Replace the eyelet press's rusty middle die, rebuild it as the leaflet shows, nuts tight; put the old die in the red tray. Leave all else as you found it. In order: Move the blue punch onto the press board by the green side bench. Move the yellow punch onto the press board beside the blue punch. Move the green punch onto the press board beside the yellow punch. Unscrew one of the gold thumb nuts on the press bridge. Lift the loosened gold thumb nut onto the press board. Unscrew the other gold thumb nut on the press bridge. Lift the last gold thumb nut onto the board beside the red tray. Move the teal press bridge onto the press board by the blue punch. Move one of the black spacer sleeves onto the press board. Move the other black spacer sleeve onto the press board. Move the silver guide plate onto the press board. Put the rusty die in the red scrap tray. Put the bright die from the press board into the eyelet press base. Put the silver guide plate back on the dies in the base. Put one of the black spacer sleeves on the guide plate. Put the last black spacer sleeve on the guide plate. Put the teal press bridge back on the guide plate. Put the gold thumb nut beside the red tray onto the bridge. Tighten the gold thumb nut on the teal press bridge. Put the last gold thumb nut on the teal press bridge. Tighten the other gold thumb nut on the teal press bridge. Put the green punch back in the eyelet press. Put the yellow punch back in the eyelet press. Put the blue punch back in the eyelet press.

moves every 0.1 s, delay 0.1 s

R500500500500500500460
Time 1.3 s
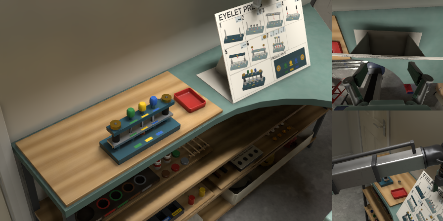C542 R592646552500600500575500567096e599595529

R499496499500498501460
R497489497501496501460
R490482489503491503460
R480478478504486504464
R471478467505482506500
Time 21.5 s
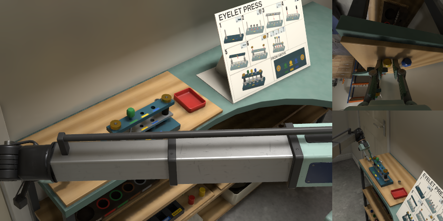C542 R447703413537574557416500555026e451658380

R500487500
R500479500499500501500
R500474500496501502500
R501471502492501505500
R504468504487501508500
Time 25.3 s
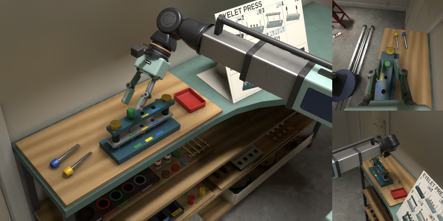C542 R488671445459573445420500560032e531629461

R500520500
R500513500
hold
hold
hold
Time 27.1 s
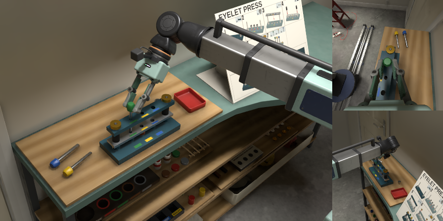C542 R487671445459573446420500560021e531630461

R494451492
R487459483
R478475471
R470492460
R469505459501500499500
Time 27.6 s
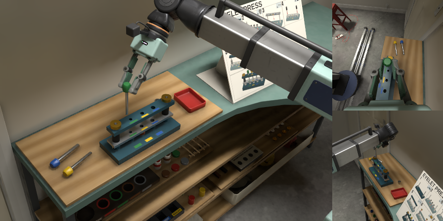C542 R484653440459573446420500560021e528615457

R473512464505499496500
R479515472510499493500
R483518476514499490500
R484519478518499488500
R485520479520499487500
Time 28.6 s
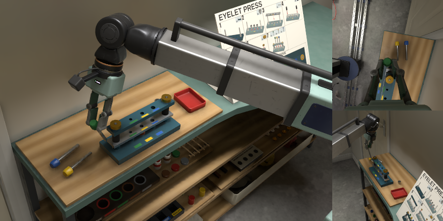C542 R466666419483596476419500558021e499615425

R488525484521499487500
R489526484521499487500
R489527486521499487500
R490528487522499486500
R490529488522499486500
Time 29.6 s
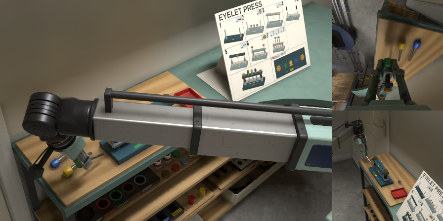C542 R458689408523591534417500556021e470637388

R498529497519499488500
R499525498515499491500
R500521499510499494500
R500515500
R500508500
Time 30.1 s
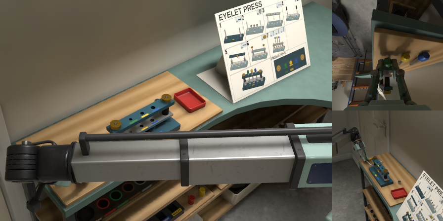C542 R457701407536576554416500555021e461655376

hold
hold
hold
R500501500500500500510
R500501500500500500505
hold
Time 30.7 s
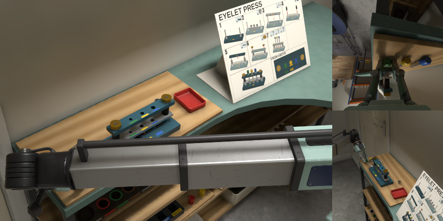C542 R457703407536575556416500554021e461657375

R500500500
hold
hold
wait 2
R500495500
R500488500
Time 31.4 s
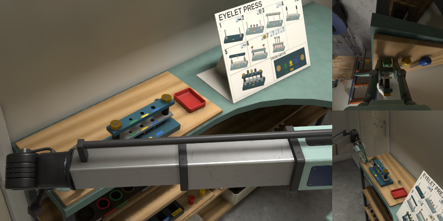C542 R457703407536575556416500554026e461657375

R500480500499501501500
R500474500497503502500
R502469502494506504500
R504465506490509506500
R508463511487512509500
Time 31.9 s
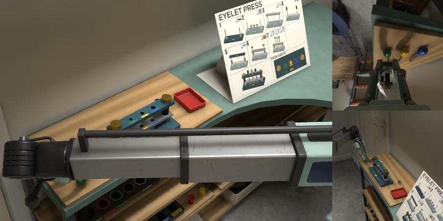C542 R457695407536577553418500557026e461649377

R511462516486514511500
R515464520486515512500
R517468524486515513500
R519471527486515513500
R520474530486514514500
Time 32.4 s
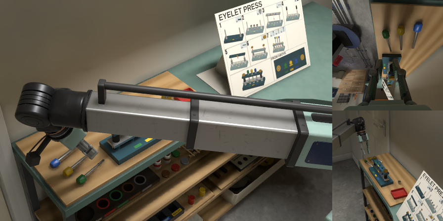C542 R462681413531590531430500571026e469630393

R521477532487514515500
R522479533488515515500
R522483533489515515500
R522487533490514515500
R519494529491512514500
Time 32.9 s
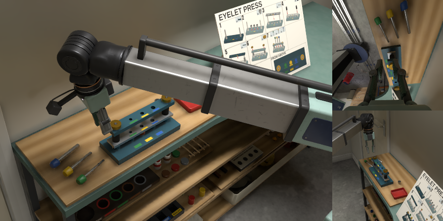C542 R471671426515598509446500584026e486618415

R515500522493509511500
R509503514496519508500
R504504507499538504500
R501502503500557502500
R501501501500568500500
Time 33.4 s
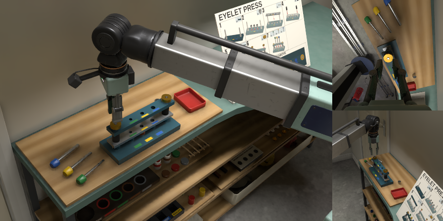C542 R477670434500600500469500595026e500616426

R500500501500572500500
R500500500500573500500
R500500500500574500500
R500500500500574500500
R500500500500562500500
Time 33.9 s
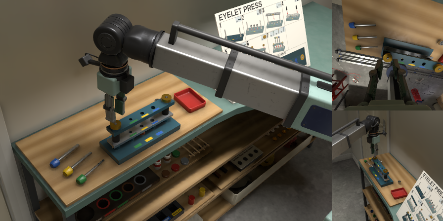C542 R477671434500600500562500578026e500616426

R500500500500539500500
R500500500500519500500
hold
hold
hold
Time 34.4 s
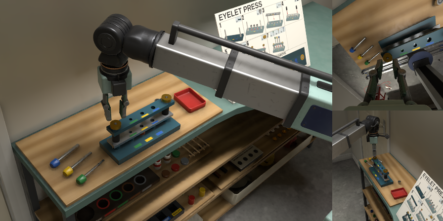C542 R477671434500600500594500533026e500616426

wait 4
R500500500500500500514
hold
hold
hold
R500504500
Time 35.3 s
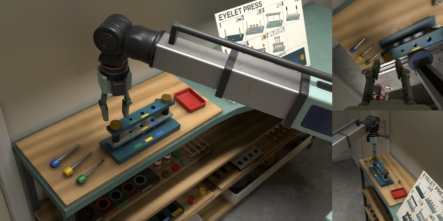C542 R477671434500600500594500533040e500616426

R500512500
R500520500
R500524500
R500522500
hold
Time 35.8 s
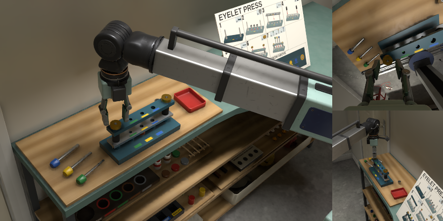C542 R477676434500600500594500533040e500621426

hold
hold
hold
R500500500500500499478
hold
hold
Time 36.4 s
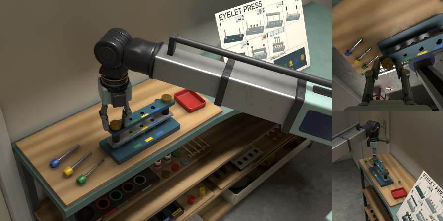C542 R477679434500600500594500533040e500624426

hold
hold
hold
R500500500500496500500
R500500500500479500500
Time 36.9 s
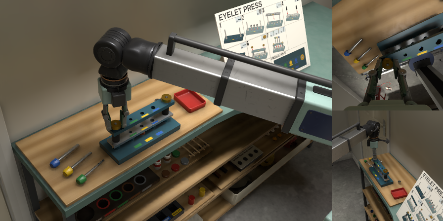C542 R477679434501600500594499533027e500624426

R500500500500458500500
R500500500500442500500
R500500500500435500500
R500500500500433500500
R500500500499433500500
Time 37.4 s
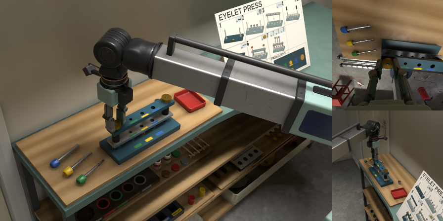C542 R477679434501600500556499583027e500624426

R500500500499433500500
R500500500499432500500
R500500500499432500500
R500500500499432500500
R500500500499432500500
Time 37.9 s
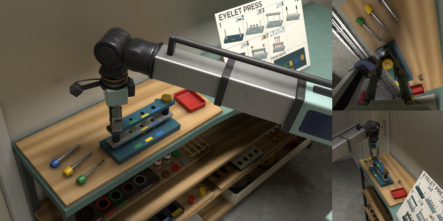C542 R477679434500600501464500593027e500624426

R500500500499432499500
R500500500499432499500
R500500500499432499500
R500500500500432499500
R500500500500432499500
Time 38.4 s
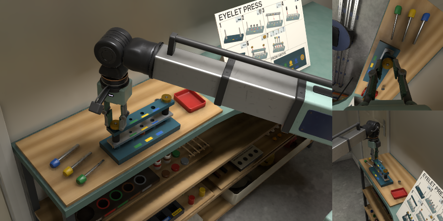C542 R477679435500600500403500525027e500624426

R500500500500432499500
R500500500500432499500
R500500500500432499500
R500500500500436499500
R501500500500454499500
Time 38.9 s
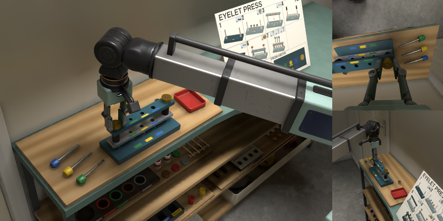C542 R477679435500600500424500435027e500624426

R501500500500474499500
hold
hold
hold
hold
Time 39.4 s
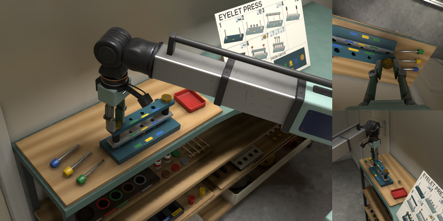C542 R477679434500600500448500415027e500624426

R501500500500500500511
hold
hold
hold
R499500500500512500500
R499500500500533500500
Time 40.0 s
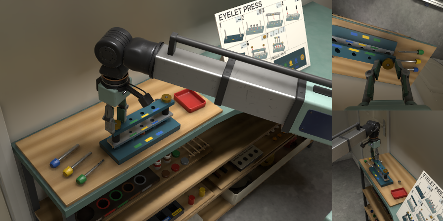C542 R477679435500600500448500414038e500624426

R500500500500552500500
R500500500500563500500
R500500500500568500500
R500500500500569500500
R500500500500570500500
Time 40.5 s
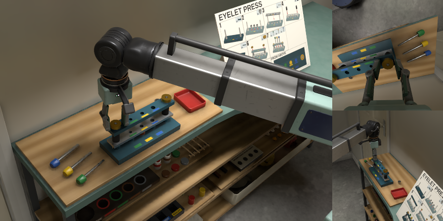C542 R477679434500600500407500464038e500624426

R500500500500569500500
R500500500500569500500
R500500500500569500500
R500500500500570500500
R500500500500570499500
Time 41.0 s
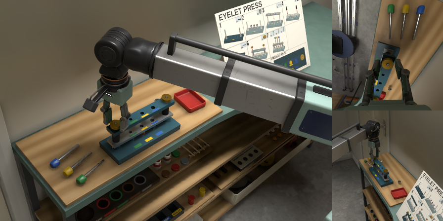C542 R477679434500600500418500557038e500624426

R500500500500570499500
R500500500500570500500
R500500500501570500500
R500500500501569500500
R500500500500569500500
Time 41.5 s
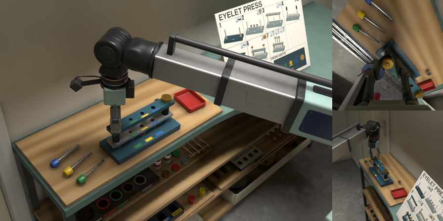C542 R477679434500600500513500599038e500624426

R500500500500569500500
R500500500500570500500
R500500500500570500500
R500500500500570500500
R500500500500569500500
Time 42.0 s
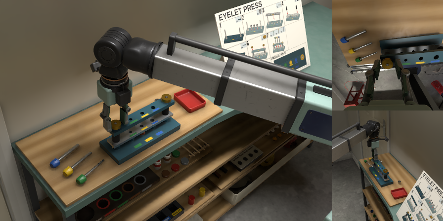C542 R477679434501600500585500553038e500624426

R500500500500569500500
R500500500501569500500
R500500500501570500500
R500500500501570500500
R500500500500570500500
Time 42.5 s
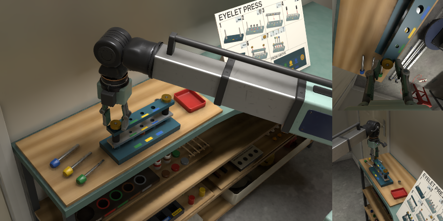C542 R477679434501600500591499460038e500624426

R500500500500570500500
R500500500500558500500
R500500500500537500500
hold
hold
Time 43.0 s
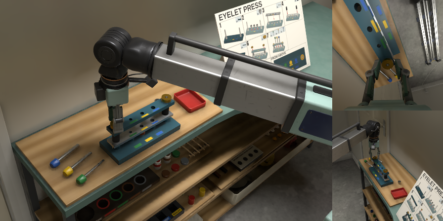C542 R477679434501600500529500404038e500624426

hold
hold
R500500500500500500480
hold
hold
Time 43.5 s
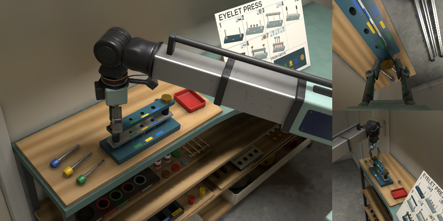C542 R477679434501600500523500403034e500624427

hold
hold
hold
R500500500500496500500
R500500500500478500500
R500500500500457500500
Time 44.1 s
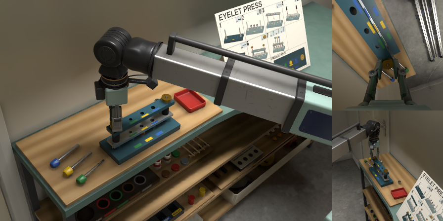C542 R477679434501600500526500403027e500624427

R500500500500441500500
R500500500500434500500
R500500500500432500500
R500500500500431500500
R500500500499431500500
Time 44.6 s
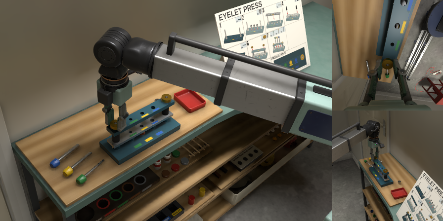C542 R477679435501600500589500454027e500624426

R500500500499430500500
R500500500499430500500
R500500500499430500500
R500500500499431500500
R501500500500431500500
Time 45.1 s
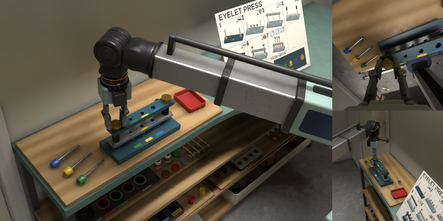C542 R477679435500600500588500548027e500624426

R501500500500431500500
R501500500500430500500
R501500500500430500500
R501500500500430499500
R501500500500430499500
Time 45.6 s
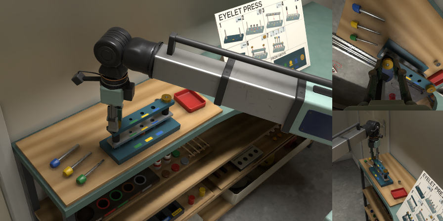C542 R476679434500600500509500600027e500623426

R501500500500430499500
R501500500500431499500
R501500500500431499500
R501500500500431499500
R501500501500430499500
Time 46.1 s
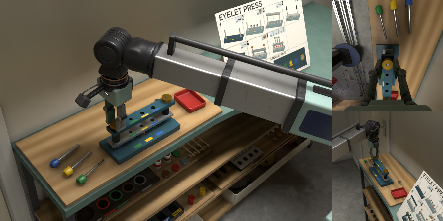C542 R477679434500600500422500563027e500623426

R501500501500430499500
R500500501500430499500
R500500501500430499500
R500500501500431499500
R500500501500431499500
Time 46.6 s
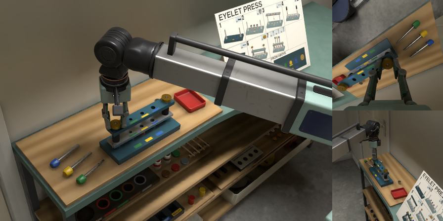C542 R477679434500600500405500470027e500623426

R500500501500434499500
R500500501500452499500
R500500500500473500500
hold
hold
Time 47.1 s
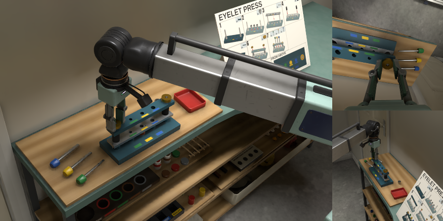C542 R477679434500600500447500415027e500623426

hold
hold
R500500500500500500511
hold
hold
hold
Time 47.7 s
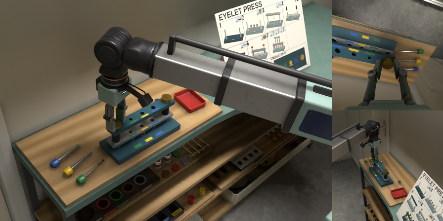C542 R477679434500600500447500415038e500623426

hold
hold
R500500500500511500500
R500500500500532500500
R500500500500552500500
R500500500500563500500
